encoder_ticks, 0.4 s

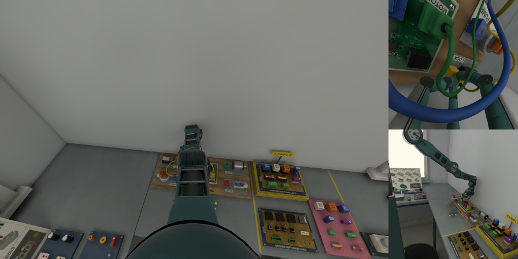R joints 0 50 23 -7 -76 -80, 603 62 52, 5 54 -84, 15 83 54, 6, tips 0 1 145, 14 8 151, -14 8 152. Torso joints 751. Base. Camera 105 -4 845, 67 -1 -74, -2 -100 0
2053,2619,2304,1970,1182,1137,6,0,1,145,14,8,151,-14,8,152,751,0,0,2048

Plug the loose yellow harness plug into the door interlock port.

2050,2603,2348,1967,1150,1137,1,0,-1,145,-4,-2,140,5,-2,139,751,0,0,2048
